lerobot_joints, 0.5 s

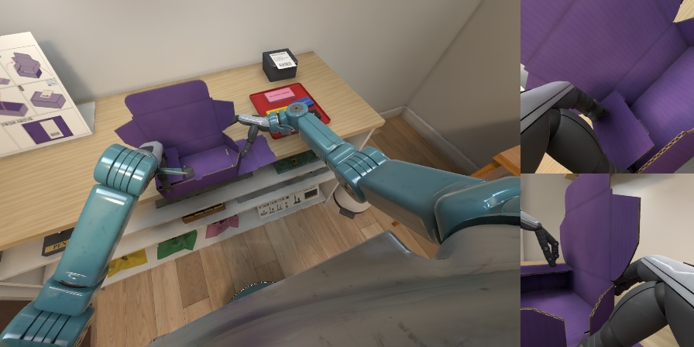R joints 47 16 -18 47 103 -67 -51, 585 -106 35, -17 78 -61, 76 50 43, 90, tips 21 -5 125, 21 100 125, 4 100 125. L joints 38 13 -42 112 -2 -93 39, 524 95 73, 10 7 -99, -99 3 -10, 91, tips 15 7 124, 20 -98 127, 1 -101 123. Torso joints 248. Base. Camera 152 -26 529, 50 -21 -84, -39 -92 0
{"right_j1.pos": 46.7, "right_j2.pos": 15.8, "right_j3.pos": -18.2, "right_j4.pos": 47.3, "right_j5.pos": 102.9, "right_j6.pos": -67.3, "right_j7.pos": -50.8, "right_grip.pos": 94, "right_thumb_x.pos": 20.9, "right_thumb_y.pos": -5.0, "right_thumb_z.pos": 124.7, "right_index_x.pos": 20.8, "right_index_y.pos": 100.4, "right_index_z.pos": 125.4, "right_middle_x.pos": 3.9, "right_middle_y.pos": 99.8, "right_middle_z.pos": 125.3, "left_j1.pos": 37.9, "left_j2.pos": 13.2, "left_j3.pos": -41.6, "left_j4.pos": 111.9, "left_j5.pos": -2.0, "left_j6.pos": -93.3, "left_j7.pos": 39.2, "left_grip.pos": 94, "left_thumb_x.pos": 15.4, "left_thumb_y.pos": 6.6, "left_thumb_z.pos": 124.1, "left_index_x.pos": 20.4, "left_index_y.pos": -97.7, "left_index_z.pos": 126.6, "left_middle_x.pos": 1.4, "left_middle_y.pos": -100.6, "left_middle_z.pos": 123.5, "t1.pos": 248.1, "forward.pos": 0.0, "left.pos": 0.0, "turn_left.pos": 0.0}

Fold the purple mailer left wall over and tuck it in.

{"right_j1.pos": 46.7, "right_j2.pos": 14.8, "right_j3.pos": -17.4, "right_j4.pos": 44.3, "right_j5.pos": 103.6, "right_j6.pos": -68.4, "right_j7.pos": -56.8, "right_grip.pos": 100, "right_thumb_x.pos": -12.3, "right_thumb_y.pos": -13.1, "right_thumb_z.pos": 115.7, "right_index_x.pos": 22.8, "right_index_y.pos": 96.3, "right_index_z.pos": 125.4, "right_middle_x.pos": 3.9, "right_middle_y.pos": 99.9, "right_middle_z.pos": 125.3, "left_j1.pos": 35.6, "left_j2.pos": 22.7, "left_j3.pos": -36.3, "left_j4.pos": 113.9, "left_j5.pos": 21.1, "left_j6.pos": -80.9, "left_j7.pos": 22.3, "left_grip.pos": 94, "left_thumb_x.pos": 15.2, "left_thumb_y.pos": 5.1, "left_thumb_z.pos": 124.5, "left_index_x.pos": 21.3, "left_index_y.pos": -101.5, "left_index_z.pos": 125.6, "left_middle_x.pos": 4.3, "left_middle_y.pos": -101.7, "left_middle_z.pos": 125.8, "t1.pos": 246.6, "forward.pos": 0.0, "left.pos": -0.1, "turn_left.pos": 0.0}
